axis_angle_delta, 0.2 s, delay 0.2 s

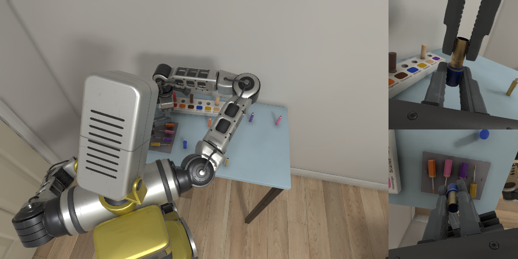R 393 -223 188, -1 0 -100, -99 14 1, 14. L 393 -223 149, -2 -100 0, -100 2 1, 18. Base. Camera -216 -89 999, 50 -22 -84, -35 -94 3

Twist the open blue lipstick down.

right position: 0.1 0.0 0.0; rotation: 0.03 -0.05 -1.00 2.5; gripper: 1.1
left position: 0.0 0.0 0.0; rotation: 0.63 -0.10 0.77 0.1; gripper: 0.0
base: 0.0 0.0 0.0
